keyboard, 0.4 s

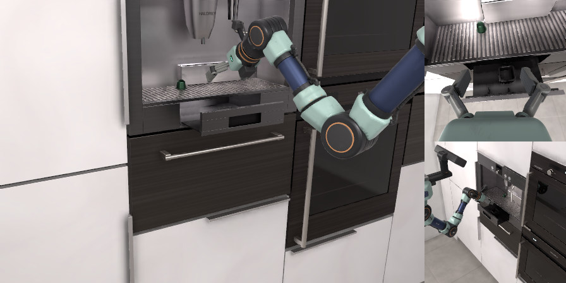R 42 246 1333, -40 60 70, 88 3 47, 96. Base. Camera 1473, 1 31 95, 100 -2 0

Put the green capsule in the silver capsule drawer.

> a9 r15 w46 i2 l1
